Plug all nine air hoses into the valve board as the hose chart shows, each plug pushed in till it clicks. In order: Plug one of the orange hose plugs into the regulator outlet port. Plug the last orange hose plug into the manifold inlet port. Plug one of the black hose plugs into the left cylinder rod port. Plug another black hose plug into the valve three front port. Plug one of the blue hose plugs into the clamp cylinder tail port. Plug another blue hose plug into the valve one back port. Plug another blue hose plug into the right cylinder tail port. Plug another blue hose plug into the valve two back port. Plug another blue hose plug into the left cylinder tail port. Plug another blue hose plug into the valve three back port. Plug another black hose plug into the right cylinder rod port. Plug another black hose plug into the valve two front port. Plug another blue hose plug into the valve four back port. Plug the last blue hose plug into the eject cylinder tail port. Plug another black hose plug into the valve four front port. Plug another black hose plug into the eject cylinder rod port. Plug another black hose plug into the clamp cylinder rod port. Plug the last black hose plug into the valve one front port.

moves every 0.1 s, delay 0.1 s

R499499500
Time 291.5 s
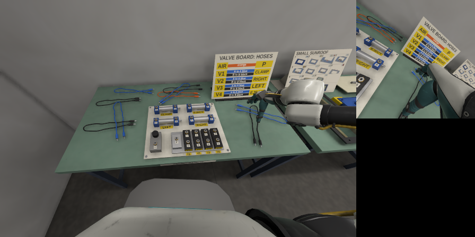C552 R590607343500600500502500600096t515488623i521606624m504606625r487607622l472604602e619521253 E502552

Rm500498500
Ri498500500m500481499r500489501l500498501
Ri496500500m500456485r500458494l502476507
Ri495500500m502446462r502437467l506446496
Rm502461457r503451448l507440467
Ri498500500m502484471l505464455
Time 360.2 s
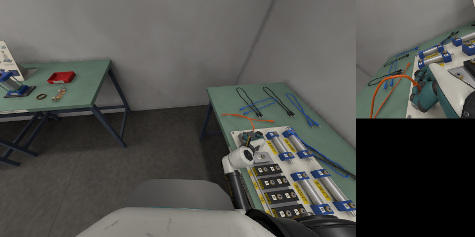C552 R597642332513546588599499486001t518535605i519557608m506545562r490543556l478542551e558629216 E502552

R499514498
R498513498
R498511497
R498512496
R499512496
R500513496
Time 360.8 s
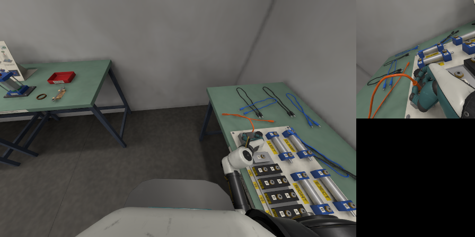C552 R597643332512546588599499486001t519536604i519558608m506545562r490543556l478542551e557629216 E502552

hold
R500514497
R500514498
R499514498
hold
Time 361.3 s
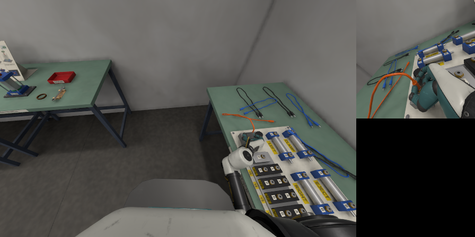C552 R597644333512546588599499487001t520536604i519558608m506545562r490543556l478542551e558629216 E502552

R499513497
R499508497
R498503497
R498502497
hold
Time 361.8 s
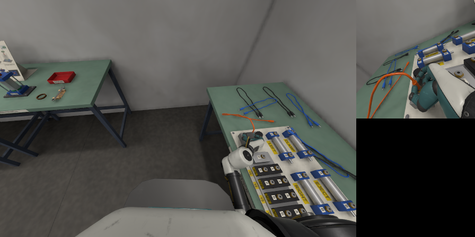C552 R597644332512547588599499486000t520536604i519558608m506545562r490543556l478542551e558629216 E502552

hold
R499501499t500510495i502488493
R499499500t500500499i500499500
Rt500498500i499502500
Rt500496500i499503499
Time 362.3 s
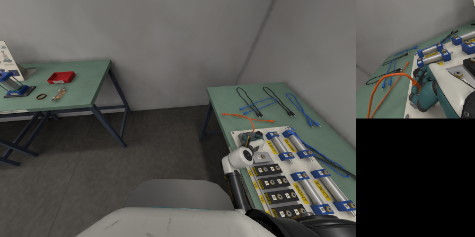C552 R597643332513547587599500486002t520535604i519559609m506545562r490543556l478542551e557629216 E502552

R499499499t499492501i499508499m500499503r500499502l500499501
R499497497t498491502i499508499m500499506r500497503l501498505
R498492493t498497501i499504499r500499505l500499503
R497489488501500500500m500500506r500499503l501498503
R496489481504500499500t499502500m500500506r500500502l501498503
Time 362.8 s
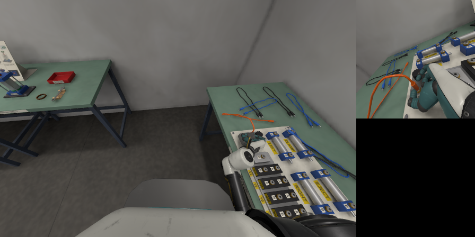C552 R596642330513547587599500486014t518527606i518567608m506544568r490541560l478540555e557629214 E502552

R495491476506500499500i500499500r500500502
R495492477507500499500m500500503r500500502
R495493482506500499500r500500502l500500502
R497496491r500500502
R498498498501500500500r500500502
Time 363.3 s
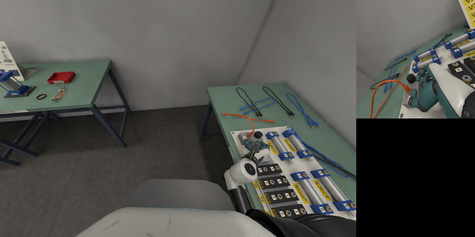C552 R595638319513538591599500486012t517528606i518566607m506544574r490541563l479538558e559625202 E502552

Rr500500502l500501501
hold
hold
hold
R500490496501500500500t500499500
R502479493
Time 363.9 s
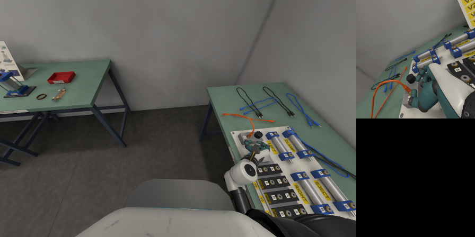C552 R594638319513538592599500486012t517528606i518566607m506544574r490541566l478539560e559625200 E502552

R505469495497501495500
R509464500493501489500
R515464506487502483500
R520470512482504479500
R524477517478504478500
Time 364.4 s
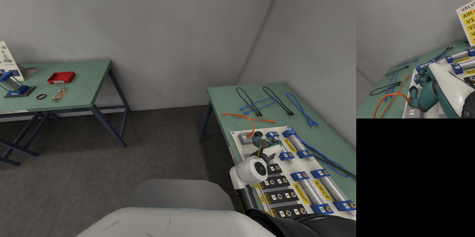C552 R599623317520544588598485485013t517527606i518566607m506544574r490541566l478539560e566624202 E502552

R525485520476503480500
R525491523473502483500
R525495526471500486500
R526498529470497489500
R527500530469495491500
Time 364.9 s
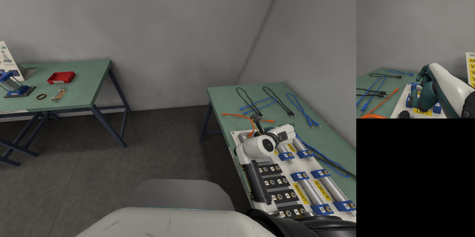C552 R614617327542568560586448499013t517527606i518566607m506544574r490541566l478539560e575626223 E502552

R527502530470492493500
R526505530470490495500
R526507529471487497500
R525508528472485499500
R525509526473483500500
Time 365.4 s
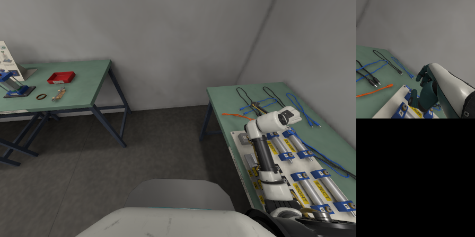C552 R629620341544587523576450542013t517527606i518566607m506544574r490541566l478539560e584620245 E502552

R525510525474480501500
R524510524477478501500
R524511523479476502500
R523513522481474502500
R524514521484472502500
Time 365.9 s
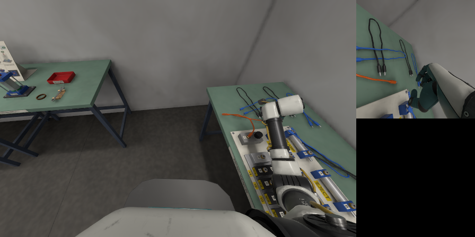C552 R643626354540592496552481583013t517527606i518566607m506544574r490541566l478539560e590610262 E502552

R522518519489472501500
R520521516493474500500
R514527510496481500500
R507530505499489500500
R500528501
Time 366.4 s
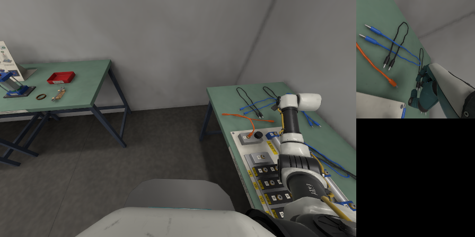C552 R654637363540591495510501600013t517527606i518566607m506544574r490541566l478539560e593600273 E502552

R497520499
R497510498
hold
hold
hold
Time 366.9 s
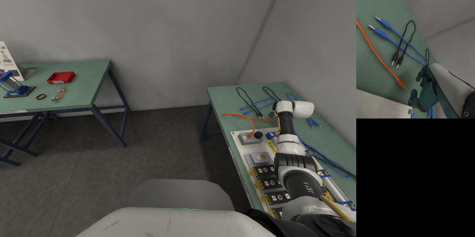C552 R655647364541591497506500600013t517527606i518566607m506544574r490541566l478539560e592601274 E502552

hold
hold
R498497498
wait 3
Rt499489502i498512500
Rt498483510i497521514
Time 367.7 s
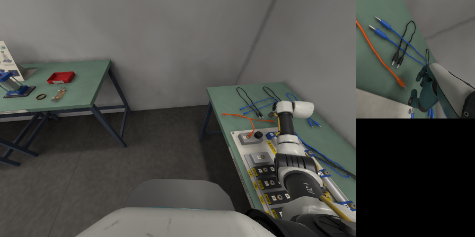C552 R654647364541591497506500600014t517527606i518567607m506544574r490541566l478539560e592601274 E502552

Rt498481516i498518516
hold
Ri500503503
hold
Rt500499501
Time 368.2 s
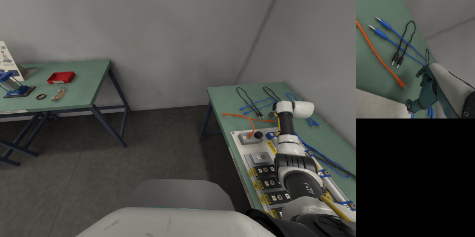C552 R654647364541591497506500600046t515505623i515589624m506544574r490541566l478539560e592601274 E502552

hold
hold
R484499494497502500500
R469500491494504501500
R461501490492505501500
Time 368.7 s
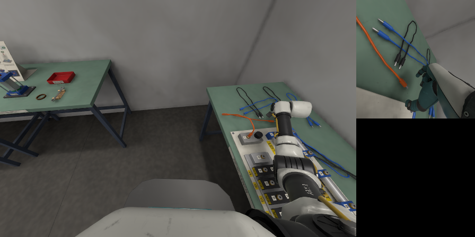C552 R650648362540591494508503600047t515504624i515589624m506544574r490541566l478539560e591603273 E502552

R464501490492505500500
R477507493495503500500
R492512498
R499512499
R500508499
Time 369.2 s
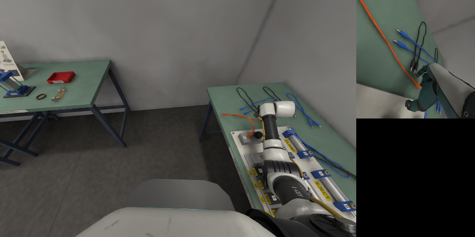C552 R639653359539591484513512598047t515504624i515589624m506544574r490541566l478539560e585609271 E502552

R500503500500500500500
R499499502
R502497507
R506497511
R508498512
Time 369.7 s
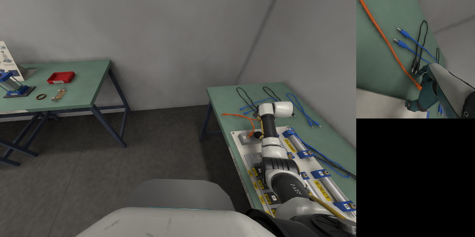C552 R640654361539591484513512598047t515504624i515589624m506544574r490541566l478539560e584608274 E502552

R507498510
R504497505
hold
hold
hold
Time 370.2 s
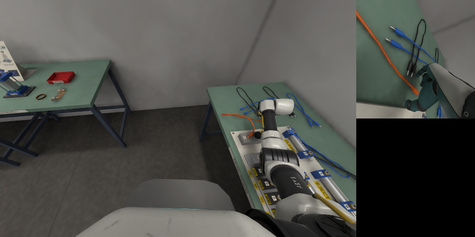C552 R643654365539591483513512598047t515504624i515589624m506544574r490541566l478539560e583603280 E502552

R506498497504500500500t500502498i500497496
R513498495508500500500t501508492i501488484
R515498494509500500500t501511484
R512498495507500500500t501510486i502491490
R507498496504500499500t500509492i501491498
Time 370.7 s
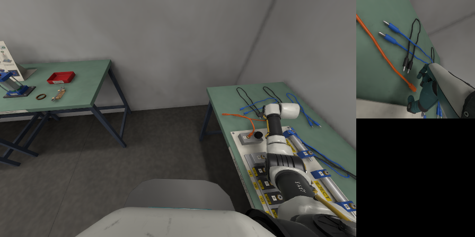C552 R648654364539592493513502599030t517515612i516577609m506544574r490541566l478539560e586605275 E502552

Rt501509497i501495499
Rt500504499i500495500
Ri500496500
hold
Rt500503500
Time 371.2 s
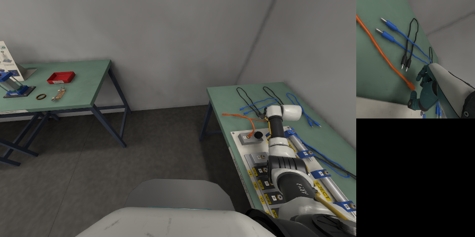C552 R649654364539592495513500599018t517523607i517567608m506544574r490541566l478539560e588605273 E502552

Rt501504500
Rt500502499i500497499
Rt501508497i502491496m500500497r500500498l500500498
Rt500502499i500498499m500499500r500499500l501500500
Rt499493501i498510501m500500501
